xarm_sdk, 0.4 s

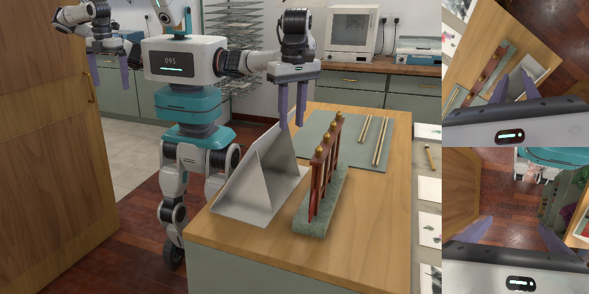R 346 -135 328, 0 0 -100, 0 100 0, 128. L 440 567 308, 0 1 -100, 71 -71 0, 37. Base. Camera 1332 802 663, -81 -41 -42, -44 90 -3
right.set_servo_cartesian([346.2, -135.3, 327.6, 179.9, 0.0, -180.0])
right.set_gripper_position(850)
left.set_servo_cartesian([440.1, 567.1, 308.1, -179.7, -0.2, 44.9])
left.set_gripper_position(247)
base.move(0.0, 0.0, 0.0)

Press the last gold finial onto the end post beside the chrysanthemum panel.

finish()
